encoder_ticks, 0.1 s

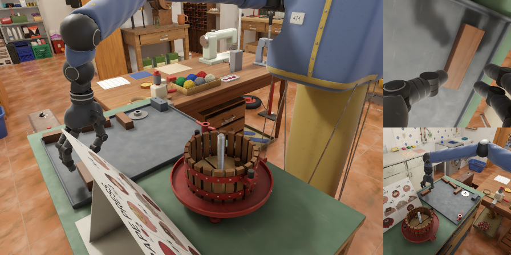R joints 99 18 -115 64 -70 9 122, 1005 -151 78, 13 -4 -99, 95 28 11, 46, tips 0 -10 175, 15 64 178, -15 53 178. Torso joints 727. Base. Camera 1109 562 520, -50 -71 -49, -81 59 -4
3171,2252,745,2780,1252,2156,3431,46,0,-10,175,15,64,178,-15,53,178,727,0,0,2048

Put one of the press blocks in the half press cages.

3171,2252,745,2780,1251,2156,3431,48,0,-10,175,15,64,178,-15,57,178,727,0,0,2048
